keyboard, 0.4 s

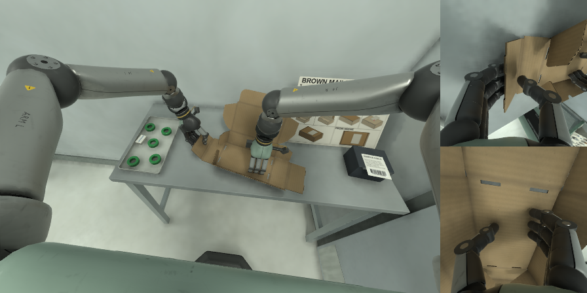R 151 598 391, -2 100 0, -17 -1 -98, 50, tips 0 -36 145, 23 35 147, 0 33 146, -23 33 146. L -84 581 494, 38 91 -16, 84 -42 -35, 11, tips 0 15 145, 23 -14 146, 0 -14 147, -23 -14 147. Base. Camera 619, 0 78 63, 100 0 0

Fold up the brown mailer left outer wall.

R> x1 thumb 0 2 0 index 0 -4 -1 L> d17 r4 s6 i1 j2 middle 0 0 -1
